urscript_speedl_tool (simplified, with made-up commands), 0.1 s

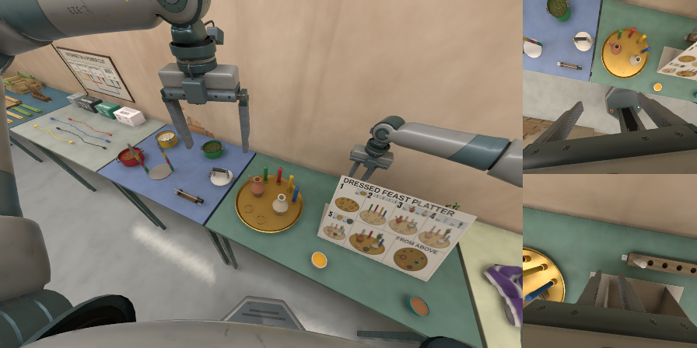R 401 576 475, 1 100 3, 92 0 -40, 39. L -107 267 333, 0 100 0, 99 0 -10, 128. Base. Camera 739, 0 75 66, 100 0 0

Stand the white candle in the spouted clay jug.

right: speedl(in_tool([0.075, 0.212, 0.047, -0.01, -0.05, 0.09]), a=5)
right: rq_move(178)
left: speedl(in_tool([0.000, 0.000, 0.000, 0.00, 0.00, 0.00]), a=5)
left: rq_move(0)
set_base([0.000, 0.000, 0.00])
